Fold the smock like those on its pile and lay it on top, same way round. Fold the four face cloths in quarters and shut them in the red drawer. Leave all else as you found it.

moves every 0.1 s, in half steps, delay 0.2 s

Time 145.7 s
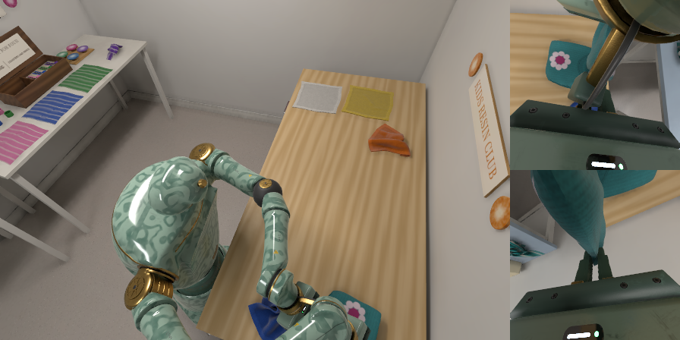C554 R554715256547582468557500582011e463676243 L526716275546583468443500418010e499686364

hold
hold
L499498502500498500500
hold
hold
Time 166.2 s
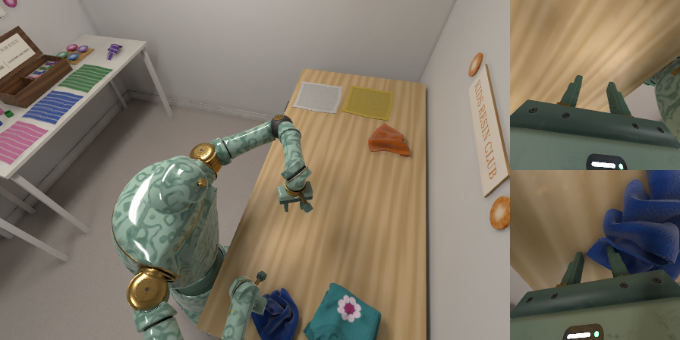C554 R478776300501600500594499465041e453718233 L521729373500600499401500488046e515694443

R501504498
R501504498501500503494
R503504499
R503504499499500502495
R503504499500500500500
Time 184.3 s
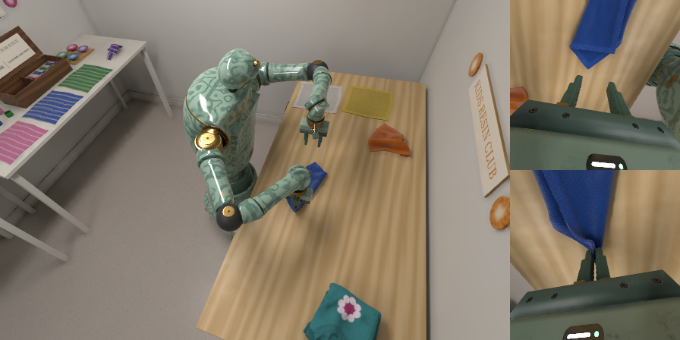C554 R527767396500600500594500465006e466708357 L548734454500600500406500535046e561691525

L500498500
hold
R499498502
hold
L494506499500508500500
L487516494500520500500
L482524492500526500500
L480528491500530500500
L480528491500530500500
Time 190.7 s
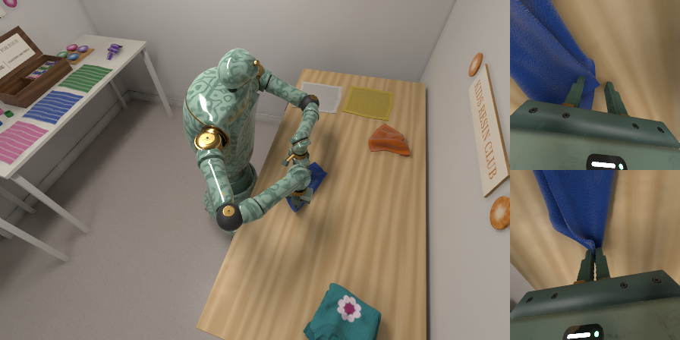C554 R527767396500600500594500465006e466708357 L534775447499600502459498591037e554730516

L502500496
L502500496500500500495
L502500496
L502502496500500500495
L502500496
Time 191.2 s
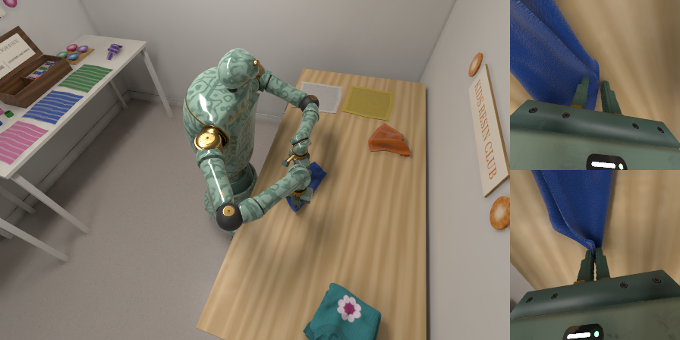C554 R527767396500600500594500465006e466708357 L534774446499600502459498591023e553730515

L502500496500500500496
L502500496
L500502496501500498493
L502502495501500498493
L502500495500500500495
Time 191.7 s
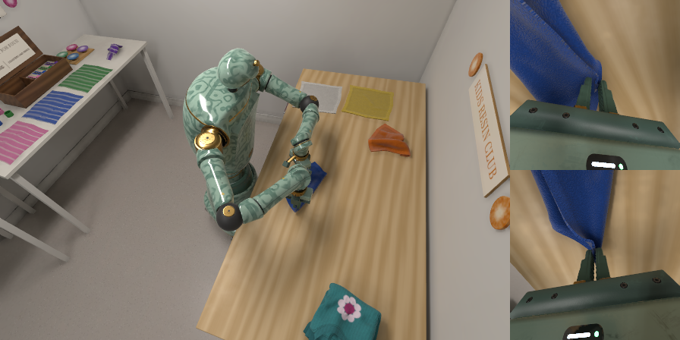C554 R527767396500600500594500465006e466708357 L534774445499600502459498591005e553730514

L502500495
L502500495
hold
L501502498
L500502500
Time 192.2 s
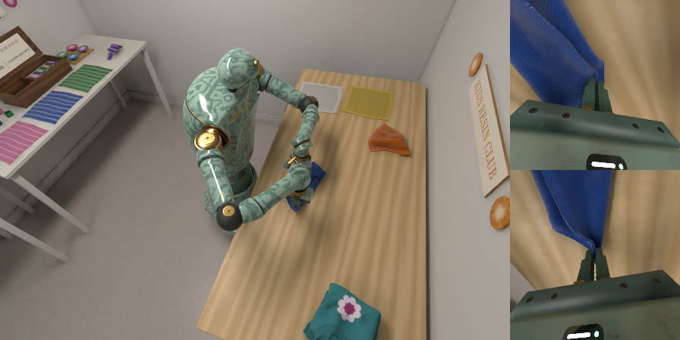C554 R527767396500600500594500465006e466708357 L535774444499600502459498591003e552730513

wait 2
R499482502 L502476501498490499500
R498466504 L504452502498482499500
R499458506 L505438502498478499500
R499458508 L505438502497476501500
R503454512507494499500 L510440507494476504500
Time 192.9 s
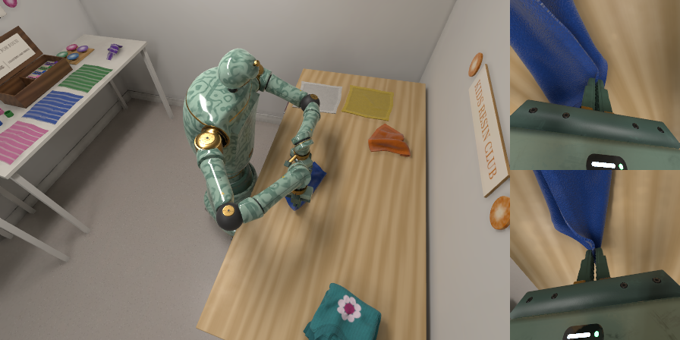C554 R527763396500600500594500465006e466706357 L536770444500600501453499588003e554726513

R509450515512486497500 L516440514490474509500
R512450518515484496500 L519440517488474512500e520478539
R512450518517484496500 L519440517487474514500
R512450518517482496500 L521442516488474512500
R512448518517482496500 L520440515488474512500
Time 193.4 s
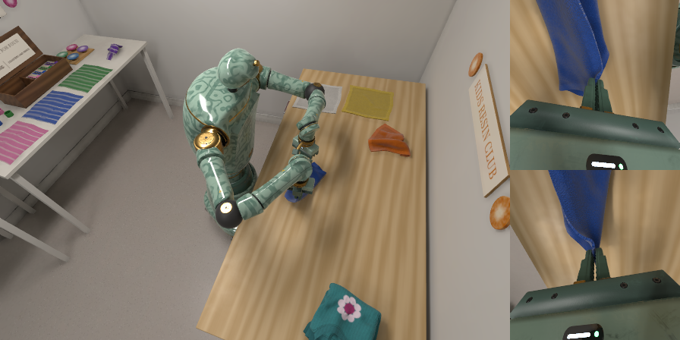C554 R529751400502600508596501472006e467702357 L539754446495600494435501576003e559715519

R512450518517484496500 L520440515488474512500
R512450518517486496500 L521442516488476512500
R517450521515496496500 L527446518490480509500
R525452524512506497500 L532452521490484507500
R529454524510512498500 L534452522491486505500
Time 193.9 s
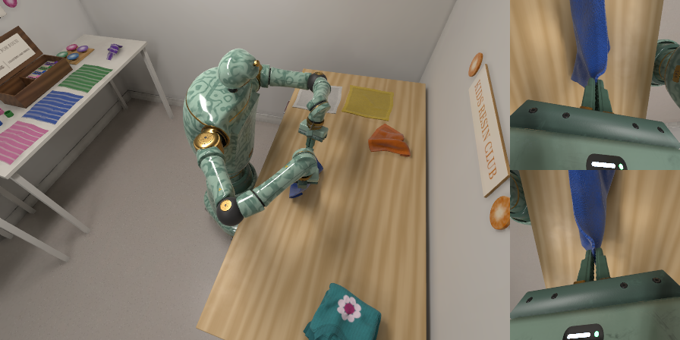C554 R532738404502597523599501487006e469699357 L545738450486597481419500559003e563708529

R529454524510514498500 L536454522489486504500e503490532
R527452523511514496500 L536452522489486504500
R527452523511514496500 L535452524491486505500
R529454524510514498500 L535452524491486505500
R529452524512512499500 L536454522489486504500
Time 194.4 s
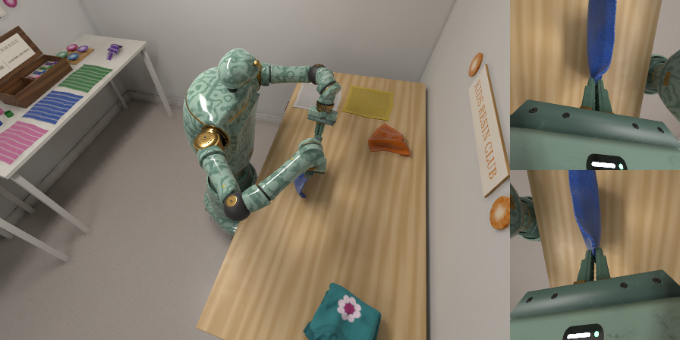C554 R540725410508594533598500478006e475696360 L554726456485594470412501547003e564704539

R528452525512512497500 L536452522489486504500
R529454524511512496500 L537454520491486505500
R532470516508508497500 L538470519492490503500
R538484512508504497500 L540486513493496501500
R540494509508502497500 L541492511495500502500
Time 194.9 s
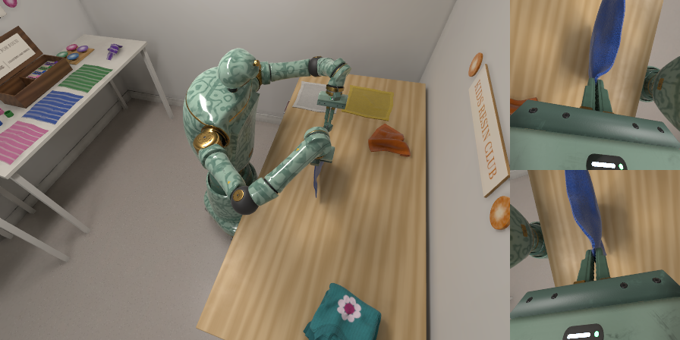C554 R548713416514590540594500467006e481693364 L564713462484590460407500536003e564699547

R536494507505500498500 L539494511495500502500
R522496505 L523496508
R507498503501500498500
hold
hold
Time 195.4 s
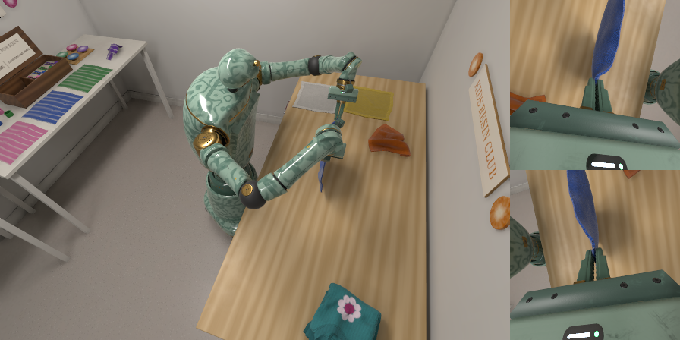C554 R557711419516588545594501465006e488692368 L574711465483588456406500535003e564700549

hold
hold
hold
hold
hold
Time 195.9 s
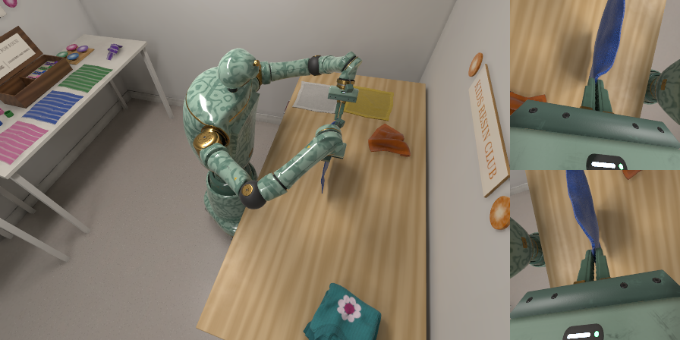C554 R557711419517588545594500465006e488693368 L574711465483588456406500535003e564700549

R499500502 L499500502
R497512503 L498512504
R494526504 L497526507
R493534506 L496532509
R493532506 L494532508497500501500e499534513
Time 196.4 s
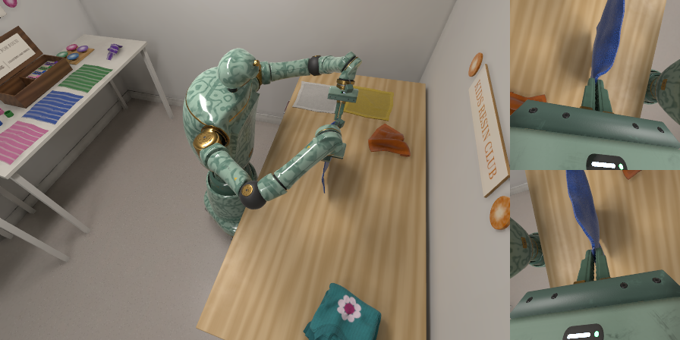C554 R557712419517588545594500465006e487693368 L574712465483588456406500535003e564700549

R488532508500502500500 L489530510e498534514
R481530509 L482530512
R477528512 L477530514
R477530512 L477530514
R477530512 L479530513
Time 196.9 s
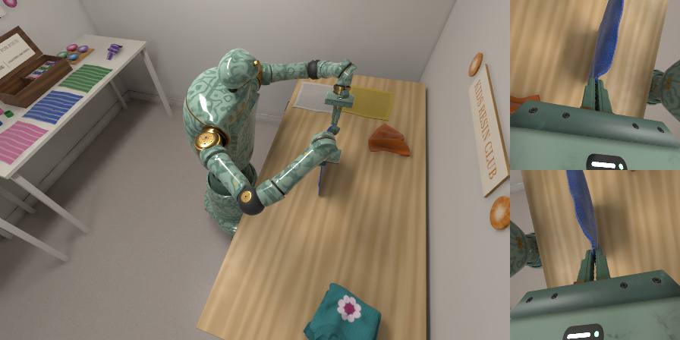C554 R554721421517588545593500464006e485699365 L572721467483587454406500535003e564708553

R477530512 L478532515
R470532513498500499500 L471532516503500499500
R464536517496500500500 L463534519505500498500
R459538519 L459538519
R462538518497500503500 L459538519504500500500
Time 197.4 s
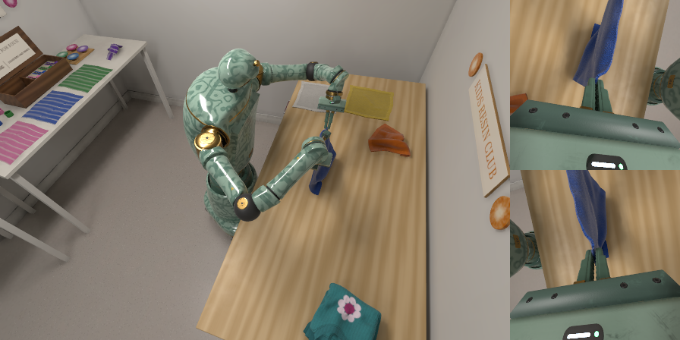C554 R547730425517588544593499464006e480706362 L565730472484588455406500535003e562715561

R462538518495500502500e484510493 L461538520504500500500
R462538518495500502500 L462538518504498500500
R460534517 L462534518504500500500
R462530516497498503500 L462530518504500500500e490520513
R464528517 L464528517505500498500
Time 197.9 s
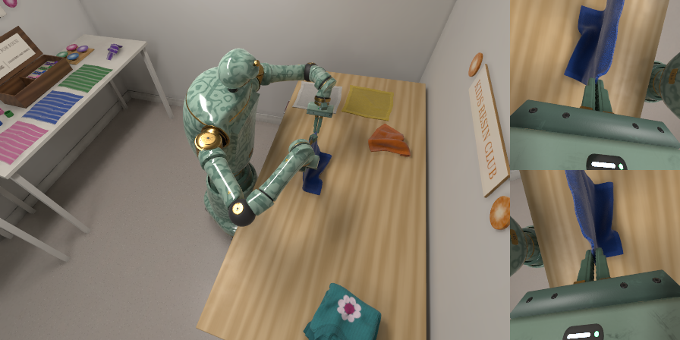C554 R538740429516590541593499464006e476709361 L555740476485590458406500535003e560720566

R466528518497500501500 L464528517
R465528515497500501500 L464528517503500499500
R463528514496500500500 L464528517503500499500
R464528517495500502500 L465528515504500500500
R467526516 L468526514
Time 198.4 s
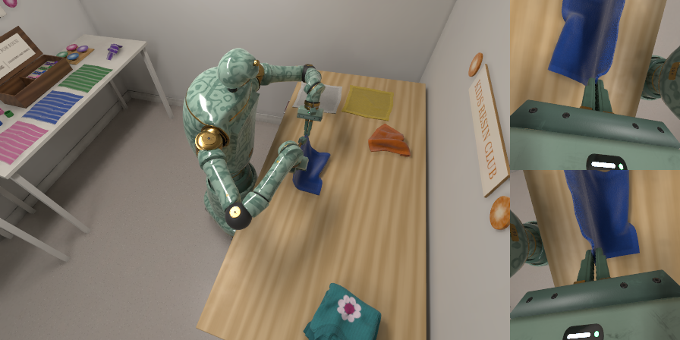C554 R528748433515591539594500465006e473713360 L546748481486591461406500535003e557724570

R479516508 L478516510
R492506503
hold
hold
hold
